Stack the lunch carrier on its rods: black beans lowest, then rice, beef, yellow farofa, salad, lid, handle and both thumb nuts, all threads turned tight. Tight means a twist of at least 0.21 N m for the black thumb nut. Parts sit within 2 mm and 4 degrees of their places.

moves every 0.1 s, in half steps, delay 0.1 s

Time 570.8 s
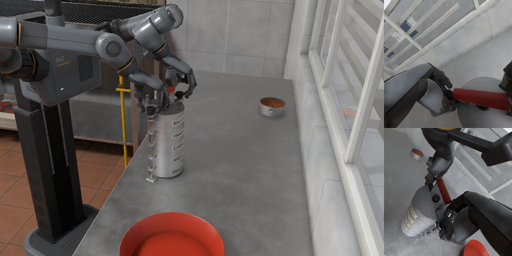C529 R468625509499600500599501516027t517525624i525568625m506569624r487540566e357566492 L490622538501600499400501491027t517475624i526430625m506432625r487459567e477582625

Rt500501500i500499500m500501500 Lt500497499i500502499m500501499
R500500500500502500500t501513496i500494498m500495498r500500499 L500500500500506500500t501483495i499508498m500507497r500500498
Rt502522493i499490497m500491497r500500497 L500500500500526500500t503471489i499513496m500513494r500500497
R501500502500506500500t502515496i499493498m500494498 L501498502500548500500t503468487i499514495m500515493r500500497
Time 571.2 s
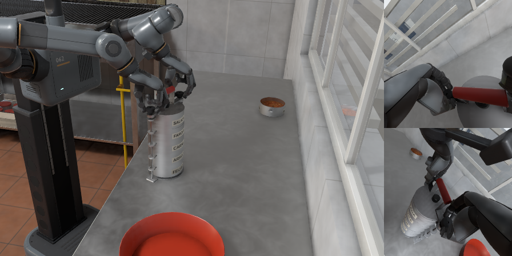C529 R468625509499600500599501514020t517529623i525566624m506565623r487541566e357566492 L489622538501600499400501496020t517471623i525435624m506434624r487459566e478582626

R501498502500524500500t502517495i499490497m500494498r500500497 L501498502500574500500t503472489i499513496m500516494r500500497
R503498501500546500500t503520493i499489496m500493497r500500497 L501498502500592500500i499512496r500500497
R503500501498568501500t503521493m500492497r500500497e508466526 L502498503498596501500t503474490i499511497r500500497
R503500501498582501500t503519493i499490497m500493497r500500497 L501498502498592501500t502478492i499508497m500512495r500500497
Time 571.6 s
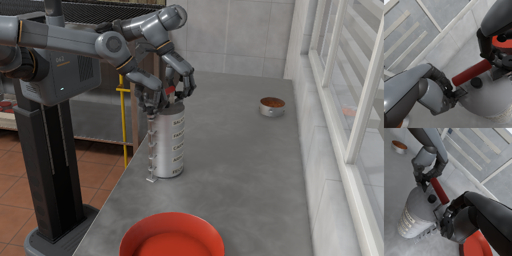C529 R468625509499600501599501489019t516529623i525565624m506565623r487541562e356564493 L489622538501600500414501552018t517470623i525437624m506434624r487459562e480585638

R503500501500592500500t503521493i499489497m500492497r500500497 L503498501500584500500t501481494i500506498m500510496
R503500498500598500500t504524491i499487496m500491496e553458546 L503498501500576500500t500485495i500505498m500508497r500499497
R503498498500596500500t504526490i499486496m500489496r500501498 L503498501498556501500t500487496i500504499m500507498
R503498498500590500500i499487496m500490496 L503498501498530501500t499488496
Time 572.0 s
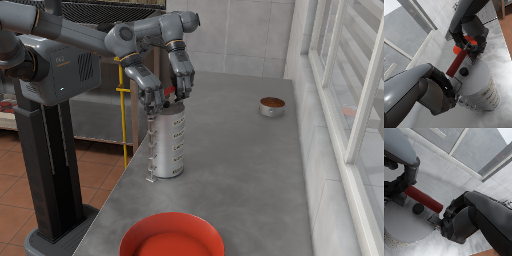C529 R469625509499600500569501427019t516529623i525565624m506564623r487541558e364555501 L490622539501600500459500591019t518470623i525436624m506434624r487459558e483593648

R501500497500562500500t504524491i499488496m500491496r500501499e547482541 L502498499498512501500t499487496i500505499m500509497r500499499
R499500498498526501500t504522492m500492497r500501499 Lt500485495i500507498m500510496
Rt504520493i499490497m500493497r500501499 Lt500483495i499508498m500511496
Rt504519494 L501498497500500500500
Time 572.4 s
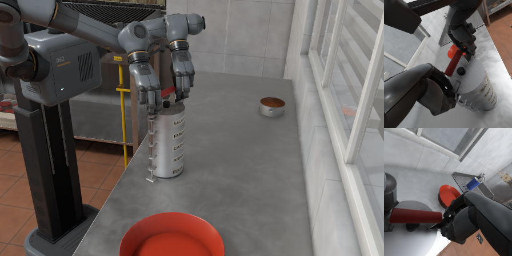C529 R469625509499600499538500408019t516529623i525565624m506564623r487542557e374551510 L490622539501600499468501595019t518470623i525436624m506434625r486458557e483595649

Ri499491497m500494498
Rt503517495i499492498 L500498500t500484495i500506498m500509496
Rt501508498i500496499m500497499 Lt500493498i500502499m500504498
Rt499500500i500501500m500500499 Lt501500500i500499500m500499500
R499500498502480499500t500499500m500501500 L500500500500498500500t500501500i500499500
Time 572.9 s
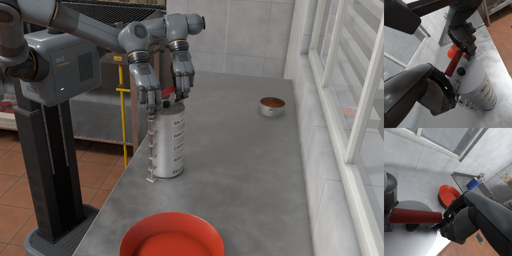C529 R469625509499600499538500408020t516528623i525565624m506564623r486543556e374551510 L490622539501600499468501595020t518471623i525436624m506434624r486458557e483595649

R500500500502456499500t500499500i500502500m500502500 Lt500501500i500498500m500498500
R499500498501430502500t500499499i500503500m500503500 L501500497500482500500t499501500i500498500m500498500
R499502498501410502500t500498499i500504500m500504500e437532451 L501500497500458500500t500503500i500496500m500496500
R497502499502404499500i500502500m500502500 L499500498502434499500i500497500
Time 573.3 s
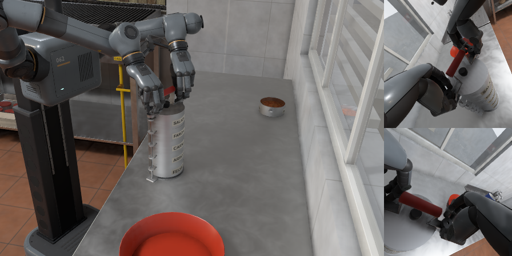C529 R469625509499600500571501430026t516525623i525568624m506567623r486543556e367554504 L490622539500600499458501591025t518474623i525433624m506432625r486458557e483594649

R496500501502404499500t500499500 L497500499503416501500t500502499
R497498499502412499500t500499500r500499503e470534470 L499498498500408500500t499501500r500501504
R499500498502420499500t500499501i500501500m500501501r500498506 L501500497500402500500t499501500i500499500r500502506
R501500502502438499500t501499501m500502501r500498506 L502500499502402499500i500498501r500502507
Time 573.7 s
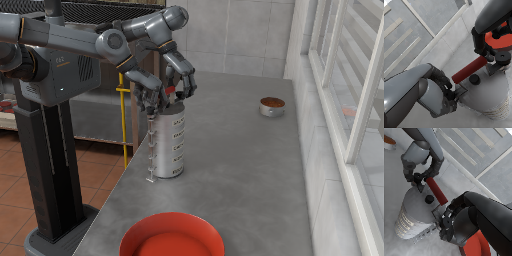C529 R468625509499600500600501492029t516523623i526569624m506569623r487542558e357562495 L490622539500600499412501547030t517477623i526431624m506429625r487458559e481586642

R503500501502464499500r500499506 L502500499502408499500r500501505
R500500500500484500500i500501500r500500504 L500500500502432499500t500501500r500500504
Rr500500503 L498500501502468499500
hold
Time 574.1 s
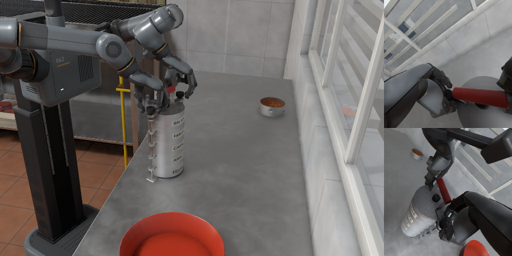C529 R469625509499600500599501516032t517522624i526571624m506571624r487540565e357566492 L490622538500600499400500491032t517477623i526429625m506429625r487460566e477582626

Rr500500501
hold
hold
Rt500503500i500499500m500498500 Lt500498501i500504500m500503500
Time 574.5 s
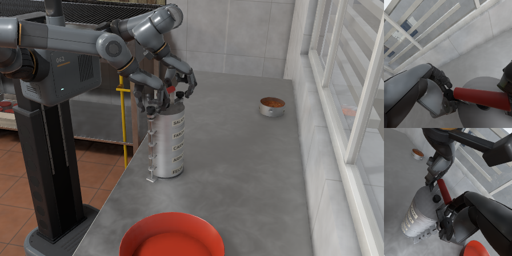C529 R469625509499600500599501516032t517522624i526571624m506571624r487540566e357566492 L490622539501600499401501490032t517478623i526429625m506429625r487460566e477582625

Rt500505500i500497500m500496500 L500500500500502500500t500496501i499506500m500505500
R500500500500502500500t500505500 Lt500495500i499506500m500505500
Rt500504500i500496500m500496500 Lt500498500i500502500m500501500
R501500502500502500500t500499500i500497500 L500500500500502500500t500490497i500505498m500504498r500500499
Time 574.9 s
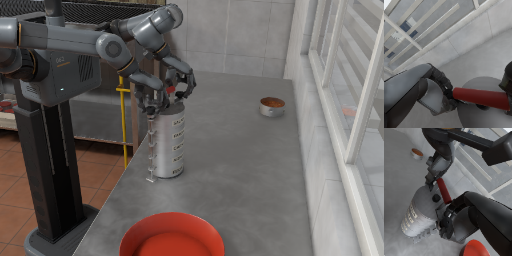C529 R469625509499600500599501515025t517526624i525568624m506567624r487540566e357566492 L490622539501600499400501491024t517474624i525434625m506433625r487460566e477582625

Rt500500499i500501500m500501500 L499500498500506500500t501481495i499510497m500509497r500500497
Rt501515496i500496499m500495498r500500499 L498500501500526500500t502478493i499511496m500510496
R498500501500506500500t503529490i499488496m500488495r500500497 L498498501500550500500t503478492i499512496m500510496r500500497
R501498502500526500500t505538484i499483495m500483493e498482511 L498498501500574500500t503480493i499511497r500500497
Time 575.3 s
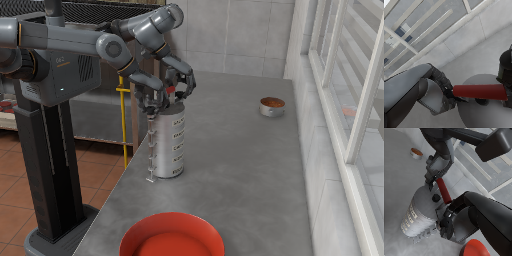C529 R468625509499600500599501514021t516528623i525566624m506565624r487540566e357566492 L490622538501600499400501505019t516471623i525436624m506434624r487460564e478582627

R503498501500548500500t505535484i499483494r500500497 L498498501498594501500t503482494i499510497r500500497
R502498503500568500500t506534485i499483494r500500497 L499498503498596501500r500500497
R504498502500584500500t506530488i499485495m500487494r500500497 L500498500500592500500t502483495m500509497r500500497
R503498501500594500500t506526491i499488497m500489496r500500497e540456541 L500498500500584500500t502484495i499509497m500508497
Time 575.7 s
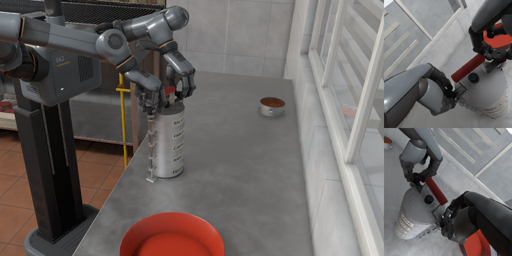C529 R468625509499600501596501473018t515530623i525566624m506564624r487540562e357561495 L490622539501600500426501567019t517471623i525436624m506434624r487459560e481587642

R503498501498600501500t505522493i499491498m500491497r500500497 L500498500498578501500t502485496i499508498m500507498r500499498
R504498499497598499500t504517495i499493498m500494498e568460558 L500498500498556501500t502486496i499507498m500506498
R503498498497592499500t504513496i500494498m500495498r500501498 L502498499500530500500t502487496r500499499
R502500499498562501500t504510498i500496499m500497499 L499498498500514500500t501488497i499506498m500505498r500499499
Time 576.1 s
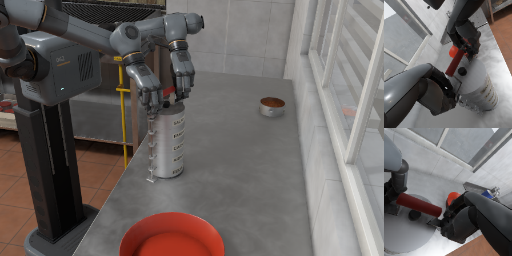C529 R469625509499600500554501416020t516529623i525566624m506564624r487541558e368552505 L490622539501600499466501594020t517471623i525436624m506435624r487459558e483594649

R502498499500526500500t503510498r500501499 Lr500499499
R500498500t503515496i499493499m500494498r500501499
Rt503517495i499492498m500493497r500501499
Lt500488497
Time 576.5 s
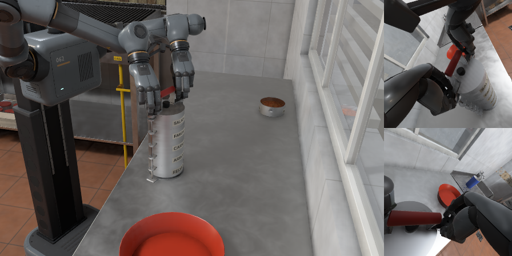C529 R469625509500600500536500407020t517529623i525566625m506564624r487542557e374550510 L490622539501600499470501595020t517472623i525436624m506435624r486457557e483595649

Rt501507498i500496499m500497499 Lt500495498i500502499m500502499
R502500499500498500500t500499500i500501500m500501500r500499501 Lt501500500i500499500m500499500
R502500499500480500500t500499500m500502500 L500498500500498500500t500501500i500499500
R501500502500456500500t500499500i500502500m500502500e465508478 Lt500501500i500498500m500498500
R498500501500430500500t501498500i500503500m500502500 L500500500500482500500t500502500i500498500m500498500
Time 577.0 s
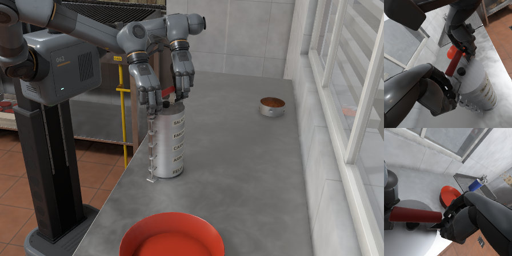C529 R469625509499600500546500411024t516526624i525567624m506566624r487542557e373551509 L490621539500600499469501595023t518474624i525434624m506433624r486457556e483595649

R497500499500410500500t500496500i500505500m500504500 L499502498500456500500t500504500i500496500m500496500
R497500499502402499500i500502500m500504500e439538449 L498500497502432499500t500503500m500497500
R497500499502404499500r500500502 L498500497502418499500r500501503
R497500499502412499500t500499500r500499505 L502500499500408500500i500498500r500501505
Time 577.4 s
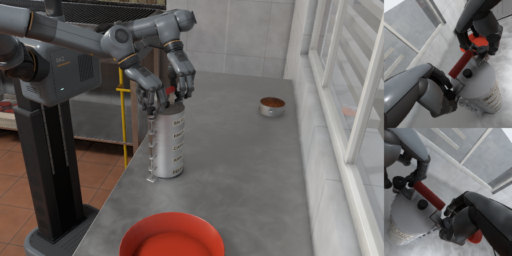C529 R469625509499600500592501460031t516523624i526571625m506570624r487541558e361557499 L490622539501600500435501576030t517477623i526431624m506430624r486458557e482591647

R499500498502422499500r500499505 L503500501500400500500r500501505
R502500499500440500500r500499506e496522483 L504500499502400499500r500501506
R500500500500464500500i500501500 L502500499502408499500t499500500m500499500r500501505
R499498503500482500500r500500503 L500500500502432499500
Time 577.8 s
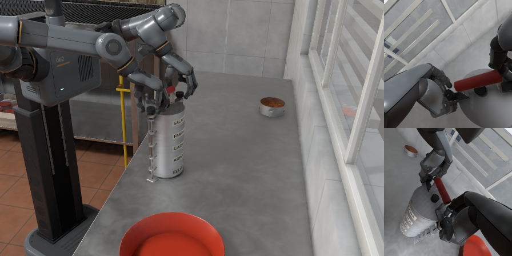C529 R469625509499600500599501511032t516523624i526571624m506571624r487540564e357564493 L490622538500600499401500513031t517477623i526429624m506429624r487459564e479583633

L499500503502468499500r500500502
hold
hold
hold
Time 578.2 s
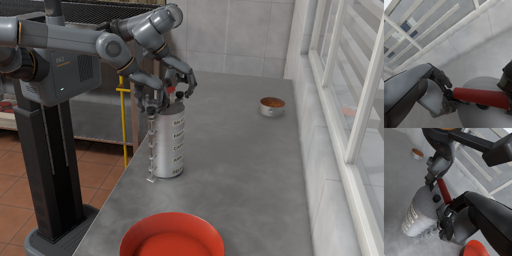C529 R468625509499600500599501516032t516523624i526571625m506571624r487540566e357565492 L490622539501600499400501490032t517477623i526429624m506429624r487460566e477581625

L499500498
Rt501503500i500498500m500498500 Lt500497500i500502500m500502500
R501500497t501505500i500496500m500496500 Lt500495500i500504500m500504500
R502500499500502500500i500496500m500496500 Lm500504500
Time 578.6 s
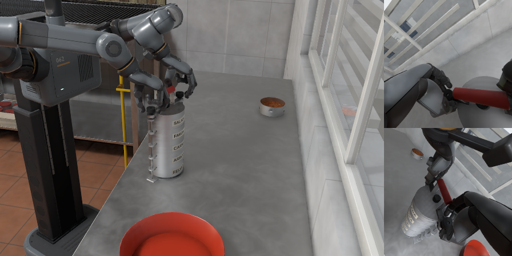C529 R469625509499600500599501516030t517524624i526570625m506570624r487540566e357565492 L490622538501600499400501491029t517476623i526430624m506430624r487460567e477581625

Rt500504500i500496500m500496500 L501500502500502500500t500496500i500504500m500504500
Ri500499500m500499500 Li500501500m500501500
R500500500500502500500t501515495i500494498m500494497r500500498 Lt502485496i500506499m500506498r500500498
Rt503529489i499487496m500488495r500500497 L500500500500506500500t503471489i499512496m500512495r500500497
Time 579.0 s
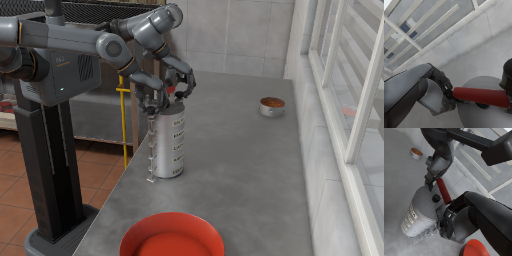C529 R469625509499600500599501515023t517527624i525567624m506566624r487540566e357565492 L490622538501600499400501491023t517473624i525434624m506433624r487460567e477581625

Rt504532487i499485495m500485494r500500497 L500500500500526500500t504466485i499515494m500515493r500500497
R503498501500504500500i499485495m500486494r500500497 L501500502500548500500t503471488i499513495m500514494r500500497
R503498501500524500500i499484495m500485494r500500497 L502500503498572501500i499514496m500516494r500500497
R503500501500548500500t503528489i499485496m500486495r500500497 L501500502499592503500t503473489i499513496m500515494r500500497
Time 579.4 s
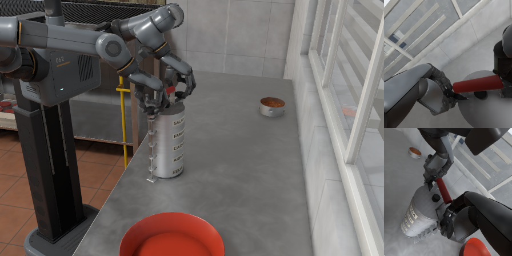C529 R468625509499600500599501510018t517530623i525565624m506565623r487540562e357565493 L489622538501600500402501518018t517469623i525436623m506434624r487459562e478582630

R503500501500568500500t503525490i499487496m500488495r500500497e506464527 L501500502500596500500t502475491i499512497m500514495r500500497
R503500501498582501500t503521493i499490497m500491497 L501500502500592500500t501479493i499509497m500511496
R503500498498592501500t503516495i499493498m500493497r500501498 L503500501498584501500t501482494i499508498m500509497r500499497
R503500498500598500500t503513496i500494498m500494498r500501498e553460549 L503500501498576501500t501485495i500506498m500508497
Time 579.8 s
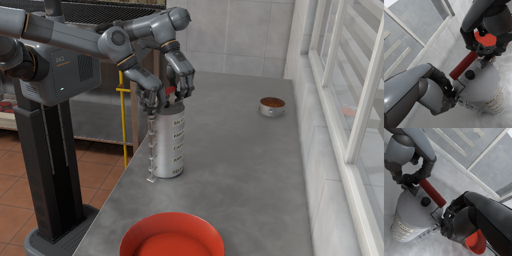C529 R469625509499600500590501457019t516530623i525565624m506565624r487540559e359558498 L489622539501600500436500577019t517470623i525436624m506434624r487459559e482588645

R503500498500598500500t502511498i500495499m500496499 L503500501498556501500t500488497i500505499m500506498
R502500496500590500500t502511497r500501499 L503500498498530501500m500507498r500499499
R501500497500560500500t502514496m500495498e546482539 L502500496500514500500t500485495i500507498m500508497
R501500497500524500500t502513496r500501499 L501500497t500484495
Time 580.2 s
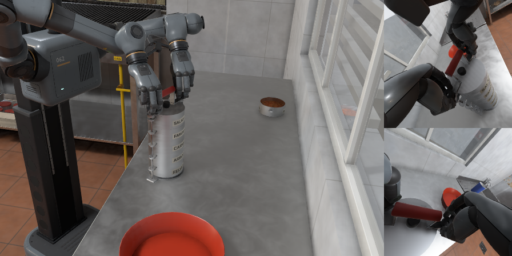C529 R469625509499600500543500410020t517529623i525565624m506565624r487542557e372551508 L490622539501600499467501594020t517471623i525435624m506434624r487458557e483594649

R499500498500506500500t502512497
Lt500483495m500508497
Rt501512497
Rt500505499i500498500m500498500 Lt500493498i500503499m500504499
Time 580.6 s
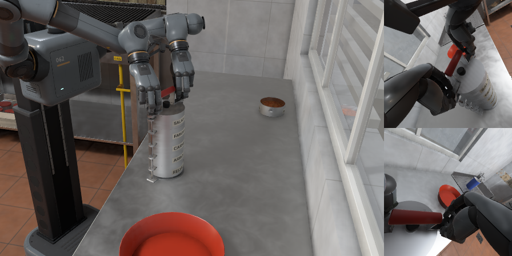C529 R469625509500600499538500407020t517529623i525565624m506565624r486542556e374550511 L490622539501600500468501595019t517471623i525436624m506434624r486458557e483595649

R501500497500498500500t500499500i500501500m500501500 Lt500501500i500499500m500499500
R501500497500480500500i500501500m500501500 L502500499500498500500t500501500i500499500
R499500498501456502500t500499500i500502500m500502500 Lt500501500i500498500m500498500
R499502498503430501500t500499500i500503500m500503500 L499500498500482500500t500501500i500498500m500498500
R497502499502410499500t500497500i500504500m500504500e435532447 L499500498500456500500t500503500i500497500m500496500
